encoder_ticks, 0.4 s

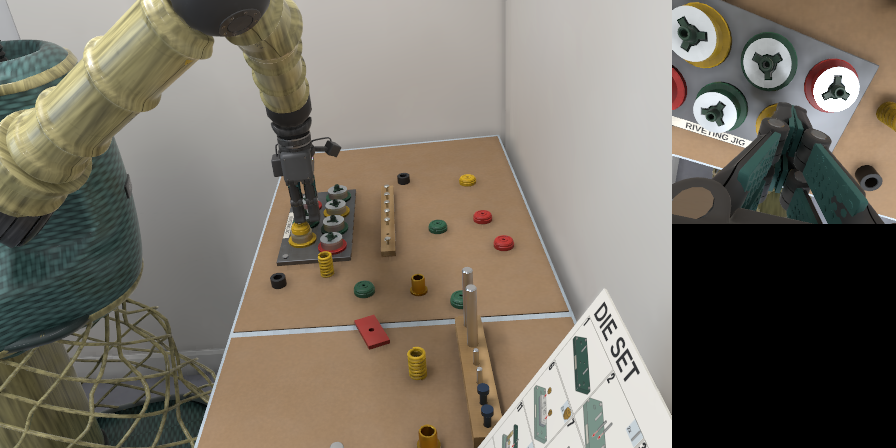R joints 130 28 48 130 -73 -53 94, 529 -53 72, 0 0 -100, -19 -98 0, 0. Torso joints 532. Base. Camera 447 -1187 676, 10 87 -49, 97 -19 -13
3521,2363,2589,3528,1223,1440,3122,0,532,0,0,2048

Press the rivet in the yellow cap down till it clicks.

3507,2358,2584,3526,1204,1448,3132,0,532,0,0,2048
